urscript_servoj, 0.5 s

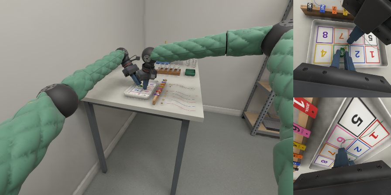R joints -54 133 53 100 102 -65 38, 849 -303 19, 27 4 -96, -15 99 0, 0. L joints 92 -12 -75 30 114 -102 88, 907 -283 30, -44 -38 -81, -65 76 0, 14. Torso joints 356. Camera 148 -39 343, 82 -32 -47, -37 -93 0
servoj([-0.9372, 2.3222, 0.9272, 1.7499, 1.7792, -1.1309, 0.6610]) # right
rq_move(255) # right
servoj([1.6112, -0.2012, -1.3036, 0.5289, 1.9966, -1.7748, 1.5420]) # left
rq_move(222) # left
set_torso([0.356])

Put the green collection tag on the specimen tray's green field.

servoj([-0.9323, 2.3216, 0.9222, 1.7571, 1.7760, -1.1356, 0.6716]) # right
rq_move(231) # left
